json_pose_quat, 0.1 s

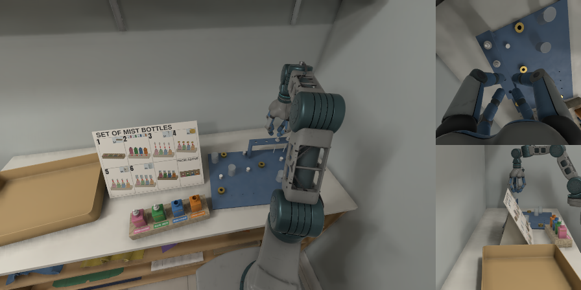R 596 -229 197, 0 1 -100, -32 95 1, 28, tips 0 -23 158, 24 0 157, 0 24 158, -23 0 157. Base. Camera 21 148 720, 71 -13 -70, -18 -98 0
{"arm": {"position": [0.596, -0.229, 0.197], "rotation": [0.001, 0.162, -0.987, -0.003], "gripper": 0.028, "thumb": [0.000, -0.023, 0.158], "index": [0.024, 0.000, 0.157], "middle": [0.000, 0.024, 0.158], "ring": [-0.023, 0.000, 0.157]}, "base": [0.000, 0.000, 0.000]}

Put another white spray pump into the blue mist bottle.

{"arm": {"position": [0.611, -0.258, 0.190], "rotation": [0.002, 0.163, -0.987, 0.001], "thumb": [0.000, -0.024, 0.157], "index": [0.023, 0.000, 0.157], "middle": [0.000, 0.023, 0.158], "ring": [-0.023, 0.000, 0.158]}}
